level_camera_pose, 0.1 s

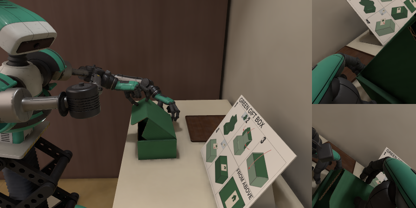R -76 435 1054, 46 89 1, 89 -46 1, 36, tips 16 25 123, 23 78 125, 6 75 123, -10 42 56, -22 42 51. L 53 563 1124, 12 92 -36, -85 28 44, 51, tips 15 -11 125, 25 -72 125, 7 -82 125, -10 -40 66, -21 -39 60. Base. Camera 626, -1 39 92, 100 1 0
R481609513546589501589454501036t500500500i500500500m500500500r500500500l500500500 L513641531512592464415528544051t500500500i500500500m500500500r500500500l500500500 B500500500

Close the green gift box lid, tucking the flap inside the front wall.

R483605513545589502589455504046t500493501i500502500m500505502r500501499l501499501 L513642531511593464415527545048i499506500
